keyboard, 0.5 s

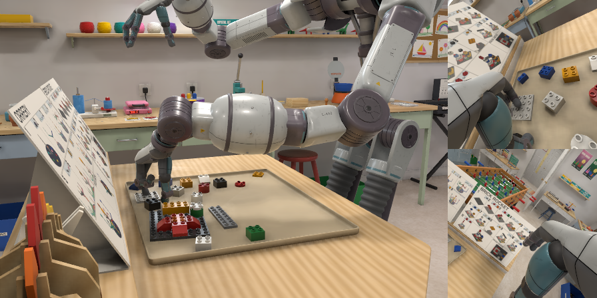R -244 -38 1479, 0 100 0, -90 0 -43, 119, tips 21 -14 152, 30 130 154, 6 130 155. L -187 368 1078, -2 100 1, 73 2 -68, 39, tips 22 -17 146, 22 -97 146, 8 -54 93. Camera 390, 0 22 98, 100 1 0

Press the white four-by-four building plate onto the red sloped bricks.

L> a6 r2 w8 z4 index -1 -4 1
